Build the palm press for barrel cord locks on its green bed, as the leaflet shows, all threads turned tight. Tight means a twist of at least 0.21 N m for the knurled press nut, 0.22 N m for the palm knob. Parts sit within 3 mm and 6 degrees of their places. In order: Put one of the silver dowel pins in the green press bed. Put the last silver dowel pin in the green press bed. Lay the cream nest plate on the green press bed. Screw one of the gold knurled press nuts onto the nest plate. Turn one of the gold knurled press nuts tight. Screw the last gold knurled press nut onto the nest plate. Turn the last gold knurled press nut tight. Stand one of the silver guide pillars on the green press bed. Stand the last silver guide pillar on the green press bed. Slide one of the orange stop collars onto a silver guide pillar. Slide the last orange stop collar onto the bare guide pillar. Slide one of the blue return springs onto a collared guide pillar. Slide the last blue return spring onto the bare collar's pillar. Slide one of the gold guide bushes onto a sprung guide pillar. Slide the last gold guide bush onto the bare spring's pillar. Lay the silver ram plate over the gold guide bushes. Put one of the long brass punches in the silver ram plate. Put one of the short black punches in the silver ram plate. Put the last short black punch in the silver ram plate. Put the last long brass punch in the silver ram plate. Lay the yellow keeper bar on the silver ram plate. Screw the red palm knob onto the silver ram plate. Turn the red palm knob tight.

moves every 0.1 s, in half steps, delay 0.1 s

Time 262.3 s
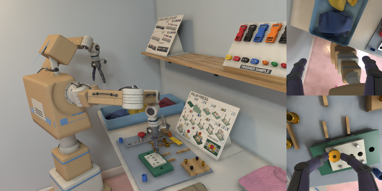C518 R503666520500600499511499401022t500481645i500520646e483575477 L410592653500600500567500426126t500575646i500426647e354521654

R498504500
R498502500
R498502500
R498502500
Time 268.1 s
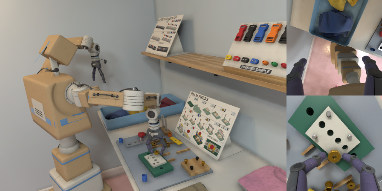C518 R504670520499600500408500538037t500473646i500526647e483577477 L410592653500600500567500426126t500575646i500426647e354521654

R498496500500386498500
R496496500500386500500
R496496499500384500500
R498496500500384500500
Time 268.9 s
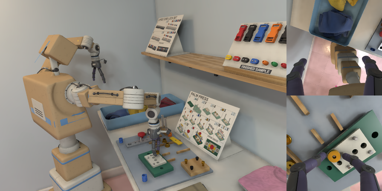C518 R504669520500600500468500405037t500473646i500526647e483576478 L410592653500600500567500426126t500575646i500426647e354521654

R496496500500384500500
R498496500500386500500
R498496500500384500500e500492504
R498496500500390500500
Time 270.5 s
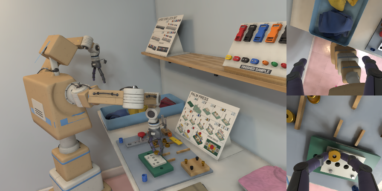C518 R503669521500600500555500416026t500479646i500522647e483575478 L410592653500600500567500426126t500575646i500426647e354521654

R498496500500614498500t500511496i500480493e502500502
R496498500500616498500t500515495i500476491
R496496500500614500500
R496496500500618500500t500514495
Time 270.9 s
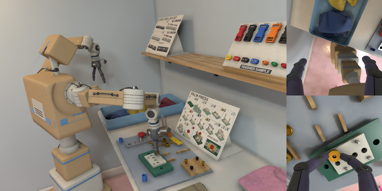C518 R504669521500600500486500401023t500480645i500520646e483576478 L410592653500600500567500426126t500575646i500426647e354521654

R498496500500614500500e504498503
R498496500500614500500
R496496500500614500500
R496496500500618500500
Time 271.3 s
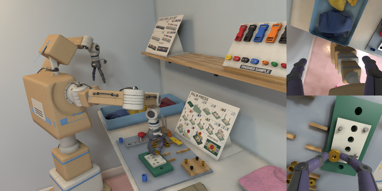C518 R504669521500600500412500453023t500480646i500519646e483576478 L410592653500600500567500426126t500575646i500426647e354521654

R498496500500614500500
R498496500500616500500
R496496500500614500500e503498506 Le506504497
R496496500500614500500
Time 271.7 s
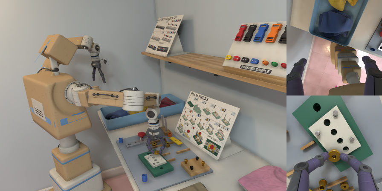C518 R504669521500600500403500523023t500480646i500519646e483577477 L410592653500600500567500426126t500575646i500426647e354521654

R498496500500614500500
R498496500500616500500
R498496500500616500500
R496496500500616500500
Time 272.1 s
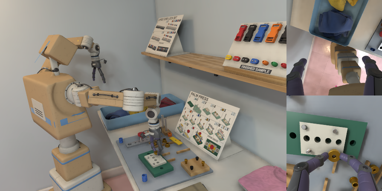C518 R504669521500600500460500592023t500480646i500519646e483577477 L410592653500600500567500426126t500575646i500426647e354521654

R496496500500616500500
R498498500500616500500e504496503
R498496500500614500500
R496496500500616500500
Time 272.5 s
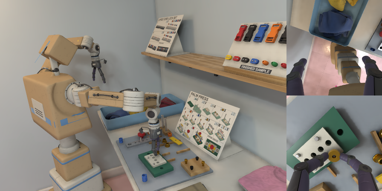C518 R504670521500600500541500591023t500480646i500519646e483578477 L410592653500600500567500426126t500575646i500426647e354521654

R496498500500614500500
R496496500500616500500
R496496500500614500500
R496496500500606500500
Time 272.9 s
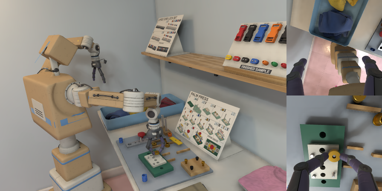C518 R504670521500600500595501531023t500480646i500519646e483578477 L410592653500600500567500426126t500575646i500426647e354521654

R496496500500570500500
hold
R496496500500504498500
hold
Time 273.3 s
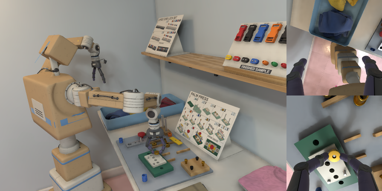C518 R504670521499600500600501491023t500480646i500519646e483579477 L410592653500600500567500426126t500575646i500426647e354521654

R496496500500500500500
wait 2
Rt500511496i500484494
R496496500500498500500t500504499i500494499
R496496500500496500500t500499500i500501500
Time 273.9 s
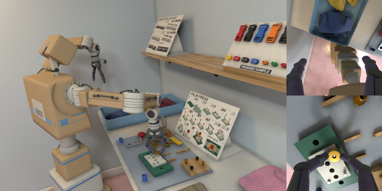C518 R504670521500600500600500490023t500480646i500520646e483579477 L410592653500600500567500426126t500575646i500426647e354521654

R498496500500486500500t500497500i500503500
R498498500500448500500t500495500i500504500e502492504
R498498500500410500500t500494500i500505500
R498496500500390500500t500496500
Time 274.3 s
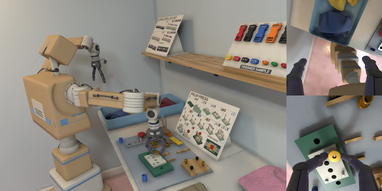C518 R504670521500600500600500499028t500478646i500522647e483579477 L410592654500600500567500426126t500575646i500426647e354521654

R498496500500386500500
R498496500500384500500i500501500
R498496500500384500500
R496498500500384500500
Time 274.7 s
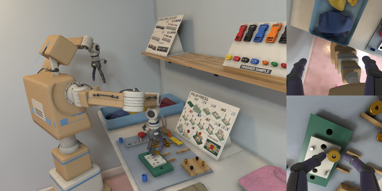C518 R504670521500600500564501577037t500473646i500527647e483578477 L410592653500600500567500426126t500575646i500426647e354521654

R496498500500386500500e502492504
R498496498500386500500
R498494500500386500500
R496496499500386500500
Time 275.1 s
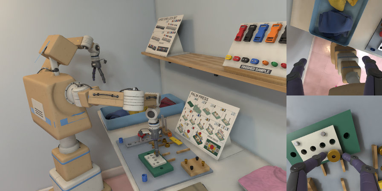C518 R504670521500600500497500600037t500473646i500527647e483577478 L410592653500600500567500426126t500575646i500426647e354521654

R496498500500384500500
R498498500500384500500
R498496500500384500500
R498496500500386500500e502492504
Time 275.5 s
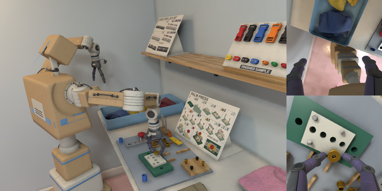C518 R504670521500600500418500557037t500473646i500527647e483578478 L410592653500600500567500426126t500575646i500426647e354521654

R496496500500386500500
R498496500500386498500
R498496500500386498500
R498496500500384500500
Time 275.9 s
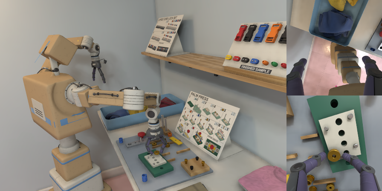C518 R504670521500600500402500479037t500473646i500527647e483577478 L410592654500600500567500426126t500575646i500426647e354521654

R496496500500386500500
R498496500500386500500e502494504
R498496500500386500500
R498496500500384500500
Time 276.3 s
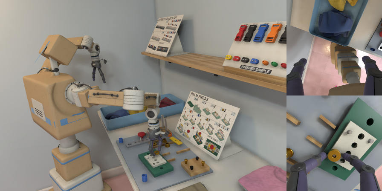C518 R503670521500600500441500419037t500473646i500527647e483576478 L410592653500600500567500426126t500575646i500426647e354521654

R496498499500384500500
R498498498500384500500e500492502
R498496498500384500500
R498496500500384500500
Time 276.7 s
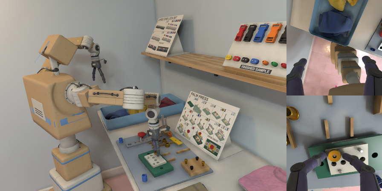C518 R503670521500600500530500405037t500473646i500527647e483576478 L410592653500600500567500426126t500575646i500426647e354521654

R496496500500394500500
R498496500500432500500
R498496500500472500500
hold
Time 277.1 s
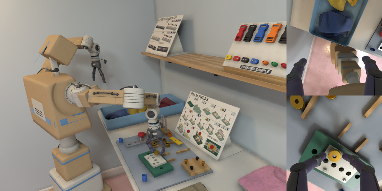C518 R503670521500600500583500444037t500473646i500527647e483575478 L410592654500600500567500426126t500575646i500426647e354521654

hold
R498496500500502500500t500504500i500494500
hold
R498496500500506500500t500504500
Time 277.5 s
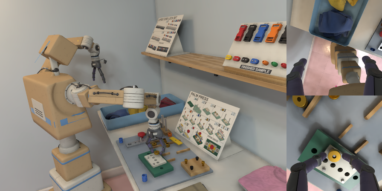C518 R504670521500600500586500449036t500474646i500526647e483575478 L410592653500600500567500426126t500575646i500426647e354521654

R498496500500514500500t500504500i500494500
R496496500500550500500t500504500i500494500
R496496500500590500500t500504500i500498499
R496498499500610498500t500504499i500491497e498498500
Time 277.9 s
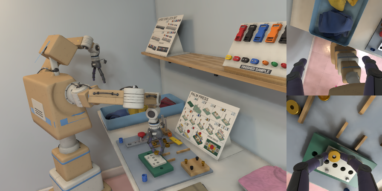C518 R504669521500600500570500429025t500479646i500520648e483575478 L410592653500600500567500426126t500575646i500426647e354521654

R496498499500614498500t500509497i500482493
R498496500500614500500t500514494i500476490
R498496500500614500500
R496496500500618500500t500515494i500476490
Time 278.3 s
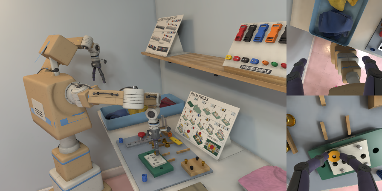C518 R504670521500600500496500400022t500480646i500519647e483576478 L410592653500600500567500426126t500575646i500426647e354521654

R496496500500616498500
R498496500500616498500
R498496500500614500500e505498505
R498496500500614500500
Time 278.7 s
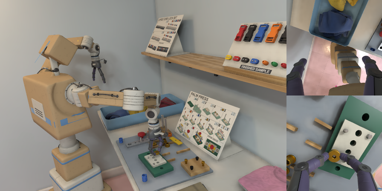C518 R504670520500600500424500435022t500480646i500519647e483577477 L410592653500600500567500426126t500575646i500426647e354521654

R498496500500616500500
R498496500500614500500
R498496500500616500500
R498496500500616500500
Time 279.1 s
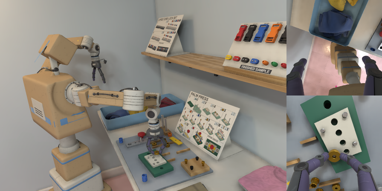C518 R504670521500600500401500512022t500480645i500519647e483577478 L410592653500600500567500426126t500575646i500426647e354521654

R498496500500618498500e504498503
R498496500500618498500
R498496500500616500500
R498496500500614500500
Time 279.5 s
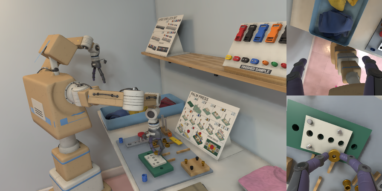C518 R504670521500600500443500582022t500480646i500519647e483577478 L410592654500600500567500426126t500575646i500426647e354521654

R498496500500614500500
R498496500500616500500
R498496500500614500500e502498502
R498496500500616500500
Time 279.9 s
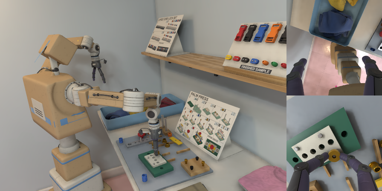C518 R504670521500600500511500599022t500480646i500519647e483578477 L410592653500600500567500426126t500575646i500426647e354521654

R498496500500614500500
R498496500500614500500
R498496500500614498500
R498496500500616498500
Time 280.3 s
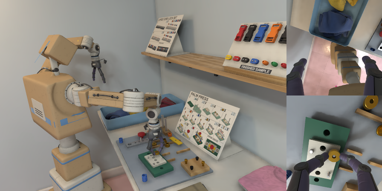C518 R504670521499600500581501559022t500480646i500519647e483578477 L410592653500600500567500426126t500575646i500426647e354521654

R498496500500610500500e502496502
R498496500500568500500
R496496500500526500500
hold
